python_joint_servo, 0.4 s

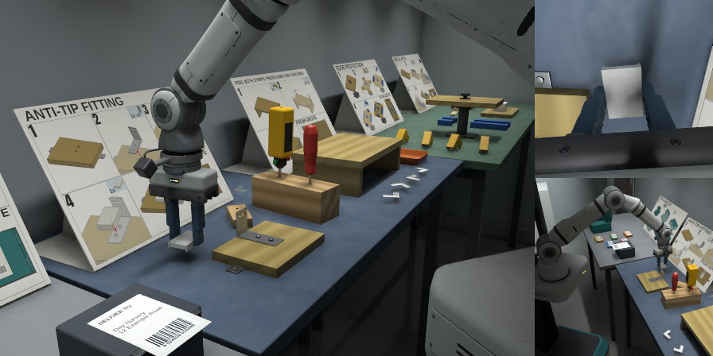R joints -37 54 80 0 45 -98, 571 380 843, 0 0 -100, 71 70 0, 37. Torso joints 525. Base. Camera -232 525 1179, 90 -33 -28, -35 -94 -1
arm.servo_j([-0.640, 0.944, 1.405, 0.000, 0.790, -1.709])
arm.gripper.move(0.037)
torso.move(0.525)
base.move(0.000, 0.000, 0.000)

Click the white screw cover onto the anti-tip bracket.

arm.servo_j([-0.602, 0.819, 1.577, 0.010, 0.745, -1.252])
arm.gripper.move(0.027)
